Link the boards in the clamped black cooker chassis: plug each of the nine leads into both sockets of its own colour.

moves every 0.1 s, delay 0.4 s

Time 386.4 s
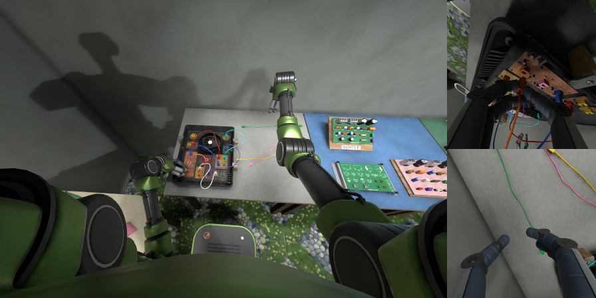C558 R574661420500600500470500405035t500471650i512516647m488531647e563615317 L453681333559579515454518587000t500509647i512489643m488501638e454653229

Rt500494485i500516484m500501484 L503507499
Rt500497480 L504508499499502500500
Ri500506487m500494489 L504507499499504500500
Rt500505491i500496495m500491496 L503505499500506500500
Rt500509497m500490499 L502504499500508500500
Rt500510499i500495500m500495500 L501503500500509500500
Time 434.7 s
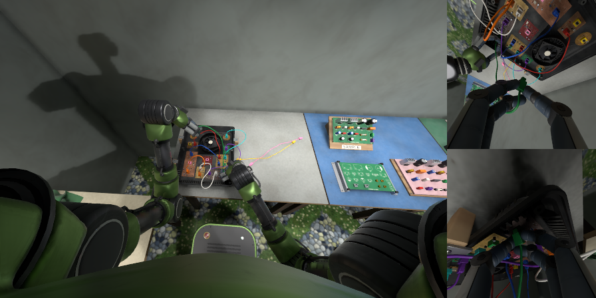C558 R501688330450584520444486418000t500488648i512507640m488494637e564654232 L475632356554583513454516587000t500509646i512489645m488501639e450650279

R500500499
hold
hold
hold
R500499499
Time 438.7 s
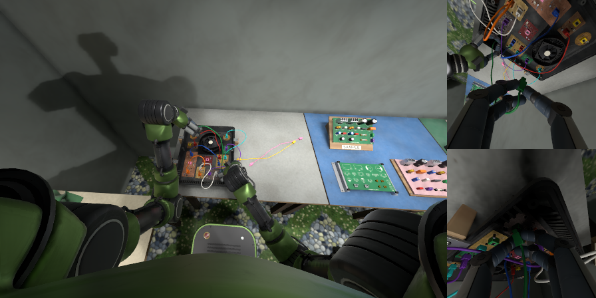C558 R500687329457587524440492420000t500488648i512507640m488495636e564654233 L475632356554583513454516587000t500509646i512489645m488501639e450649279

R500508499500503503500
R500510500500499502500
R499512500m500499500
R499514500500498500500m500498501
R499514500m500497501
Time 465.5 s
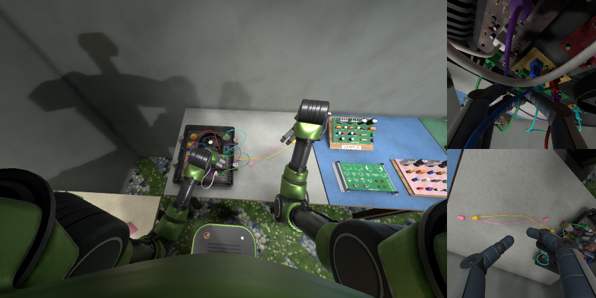C558 R577642352486599507421494439028t500479646i512517647m488531647e563648277 L503683344558581513453519586000t500509646i512489645m488501639e446655244

L499503499500499500500
L499503498500489500500
L500503497500481500500
L500504497500481500500
L500505498500492500500
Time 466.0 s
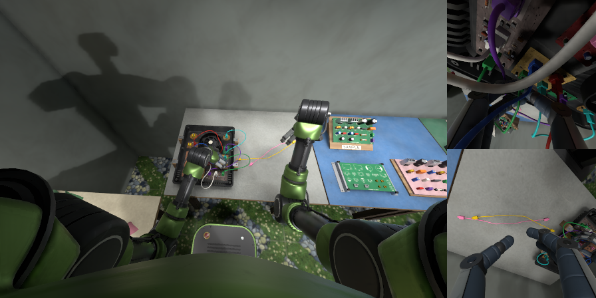C558 R577642352486599507421494439028t500479646i512517647m488531647e563648277 L504685344559581506464519591000t500509646i512488645m488501639e447655246

L499506499500505500500
L499508500500510500500
L499510499
L499510499500502500500
L500510498500499500500
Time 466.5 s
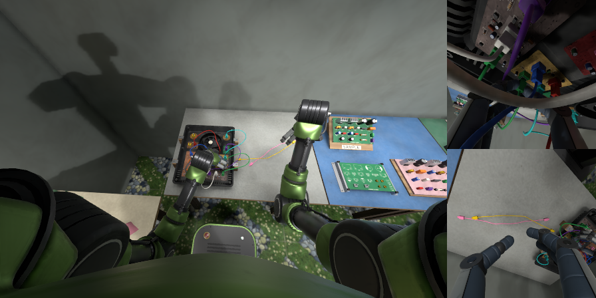C558 R577642352486599507421494439028t500479646i512517647m488531647e563648277 L504685344557580517448519583000t500509646i512489645m488501639e446655243

L500511498
L500513498
L500513498499499501500
L500511498
L500506498m500505496
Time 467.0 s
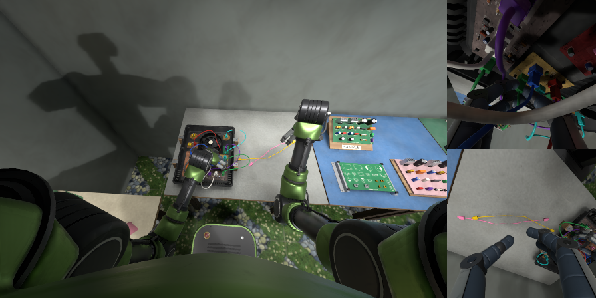C558 R577642352486599507421494439028t500479646i512517647m488531647e563648278 L504687345558580513454519587000t500508646i512488644m488501639e446655244

L500501498m500509494
L500501498
L500501498m500506497
Lm500504498
hold
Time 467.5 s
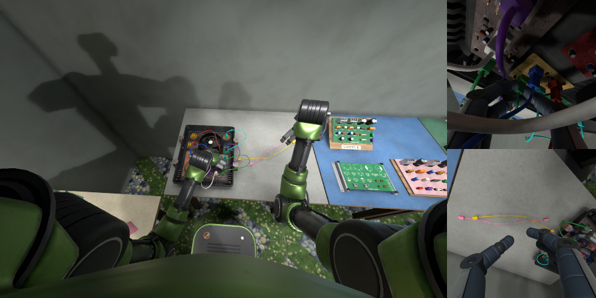C558 R577642352486599507421494439028t500479646i512517647m488531647e563648278 L504687345558580514453519586000t500508646i512488644m488502638e446655244

hold
hold
hold
hold
L500500498
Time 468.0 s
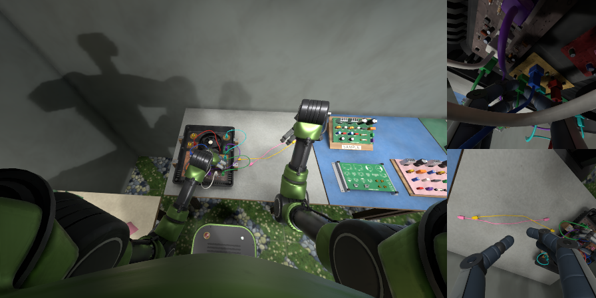C558 R577642352487599507421494439028t500479646i512517647m488531647e563648277 L504687344558581513453519586000t500509646i512488644m488502638e446655244

L500498499
hold
L500497499
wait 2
Lt500497498i500506497m500492507
Lt500516499i500488499m500480508
Lt500513497i500490498
Lt500511495i500490497m500483503
L499500499t500507499i500495500m500484501
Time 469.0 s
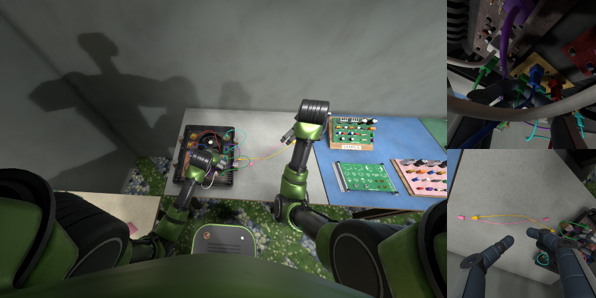C558 R577642352486599507421494439028t500479646i512517647m488531647e563648277 L504687344558581513453519586000t500509647i512489644m488502638e446655243

Lt500501501i500502503m500485500
Lt500499503i500506504
Lt500497503i500505503
Li500504502
Lt500499500
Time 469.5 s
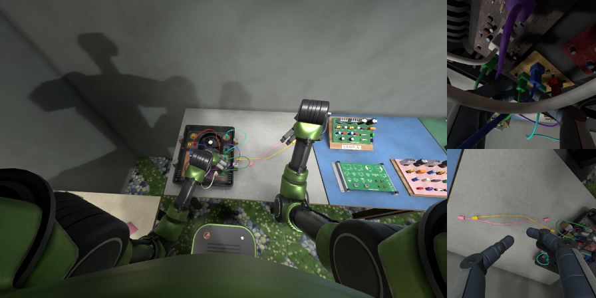C558 R577642352486599507421494439028t500479646i512517647m488531647e563648277 L504686344558581513453519586025t500522643i512479641m488480646e446655244

hold
hold
hold
hold
hold
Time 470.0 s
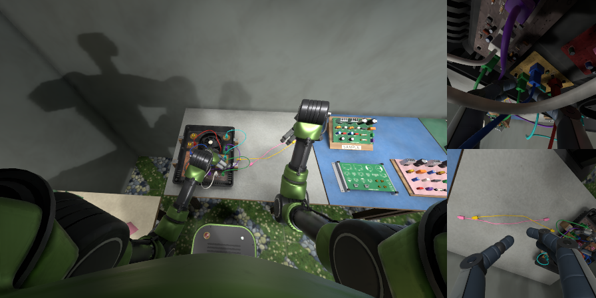C558 R577642352486599507421494439028t500479646i512517647m488531647e563648277 L504686344558581513453519586027t500520646i512483646m488469646e446655243

R493505509500499500500t500486497i500517497m500508493 L491490500
R487511521500497499500t500487485i500515484m500501484 L481478500
R478519535500490498500t500490484m500500485 L468464501
R472524545499482496500t500499487i500504488m500494490 L459454502
R468528551499474494500t500506495i500496496m500491497 L455447502
R467529553499470492500t500510498i500494499m500490499 L457443502
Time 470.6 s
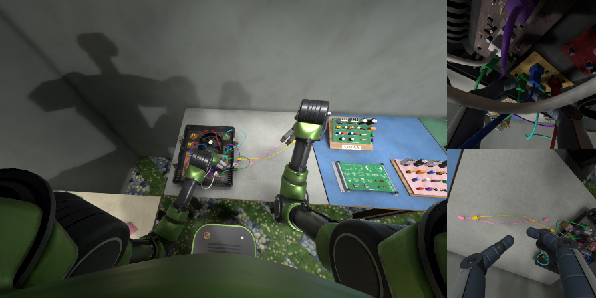C558 R576643353486599507421494439031t500477645i512519646m488532646e563647277 L503686344558581513453519586027t500520646i512484646m488469646e446655243

R466529554500468492500t500506500m500494500 L465438501
R467528553500468493500t500505500i500495500m500495500 L475434500
R469527550500473494500t500501500i500499500m500499500 L485435500
R473524544501479496500t500506497i500495498m500495498 L492441499
R479519535501487497500t500503500i500497500m500498500 L497452499
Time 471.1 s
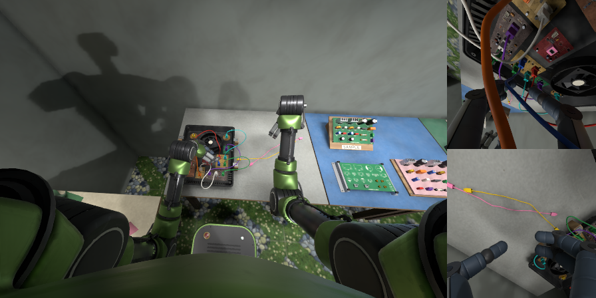C558 R566653371492600502439496420036t500473630i512526631m488525631e559645284 L487667345558580514453519586027t500520646i512484646m488469646e448655245

R484513525t500505497i500496498m500496498 L500464498
R491507514t500500501i500499500m500500501 L501479498
Rt500499501
R499500501i500500501 L500496499
Rm500501500 L500499499
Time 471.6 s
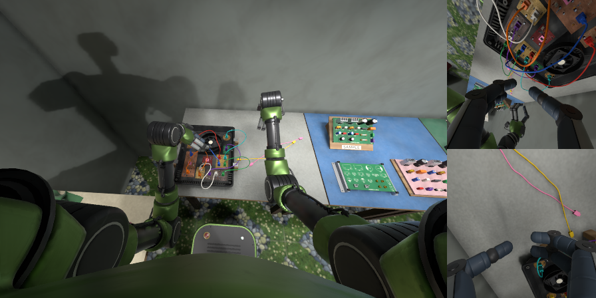C558 R553664391500600499472499404023t500480628i512521630m488519630e555639293 L480641345558581514453519586027t500520646i512484646m488469646e450654261

hold
hold
hold
hold
hold
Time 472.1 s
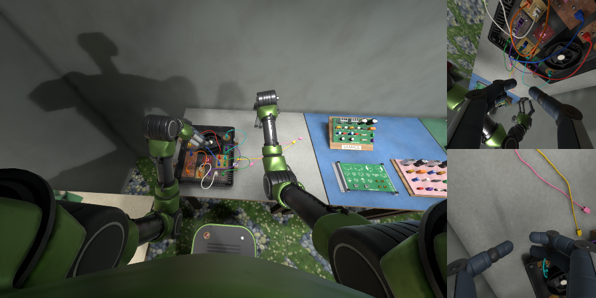C558 R551666395500600500473500404023t500480629i512519630m488519631e553637296 L480636345558581513453519586027t500520646i512484646m488469646e450653266

R501499499
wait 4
B500494500
B500484500
B500473500
B500463500
B500454500
B500446500
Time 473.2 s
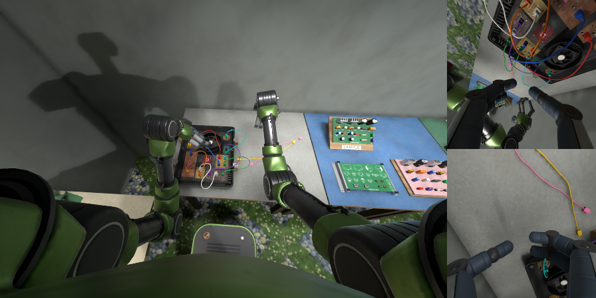C558 R551666395500600500473500404023t500480629i512519630m488519631e554637296 L480636345558581513453519586027t500520646i512484646m488469646e451653266

B500440500
B500437500
B500435499
B500435499
B500436500
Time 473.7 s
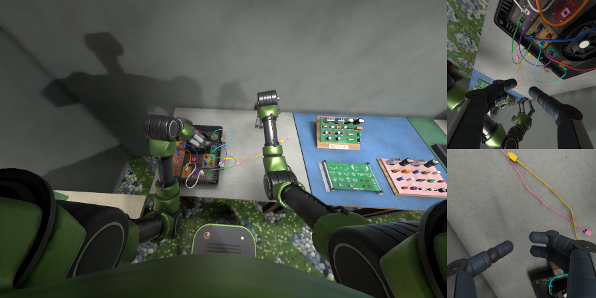C558 R552666395500600500473500404023t500480629i512519630m488519631e554637296 L481636345558581513453519586027t500520646i512484646m488469646e451653266

B500440500
B500445500
B500452500
B500461500
B500471500
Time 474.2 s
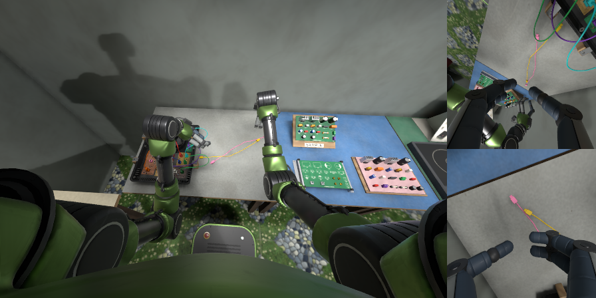C558 R551666395500600500473500404023t500480629i512519630m488519631e553637296 L480636345558581513453519586027t500520646i512484646m488469646e450653266

B500481500
hold
hold
hold
hold
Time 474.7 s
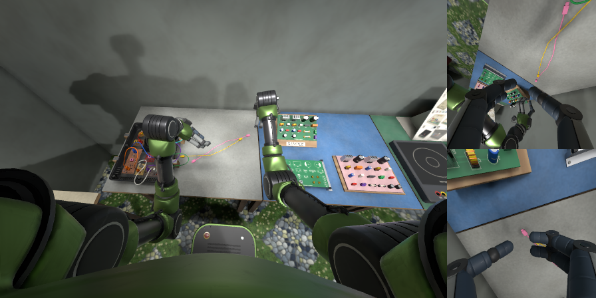C558 R550666395500600500473500404023t500480629i512519630m488519631e553637296 L480636345557581513453519586027t500520646i512484646m488469646e450653266

hold
hold
R496508499
R487518500500498500500
R478532501500495500500
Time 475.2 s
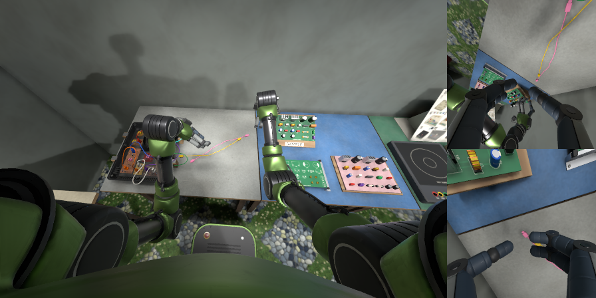C558 R552666395501600500473500404023t500480629i512519630m488519631e555637296 L481636345558580513453519586027t500520646i512484646m488469646e451653266

R473541502500491500500
R473548502500488500500
R475550501501487501500
R482549500501488501500
R490545499501490501500
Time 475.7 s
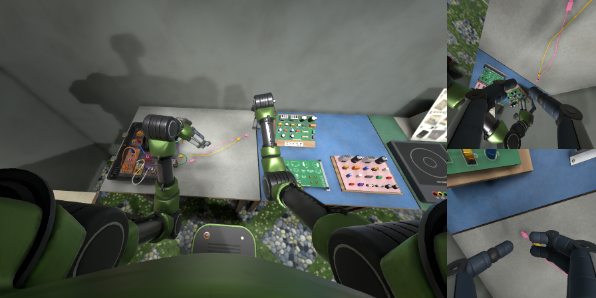C558 R549670395500600500474500403023t500480629i512519630m488519631e552638295 L480636345558581513453519586027t500520646i512484646m488469646e450653266

R496536499
R499527499
R500515499
R500507499
hold
